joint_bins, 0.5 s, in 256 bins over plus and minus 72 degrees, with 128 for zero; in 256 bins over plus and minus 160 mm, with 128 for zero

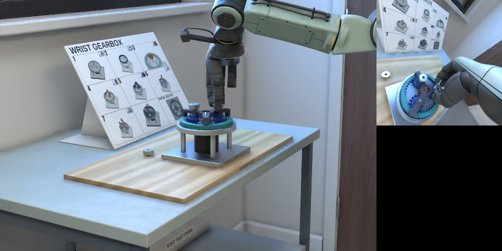R joints -32 -6 110 -38 -96 75, 465 94 144, 1 -1 -100, 65 -76 1, 29, tips 19 32 148, 31 80 150, 8 80 150, -13 48 79. Torso joints 820. Camera -422 1288 451, 62 -75 -24, -78 -63 -2

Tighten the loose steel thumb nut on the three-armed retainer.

145 113 141 156 170 61 65 128 128 128 128 128 128 128 128 128 128 128 128 128
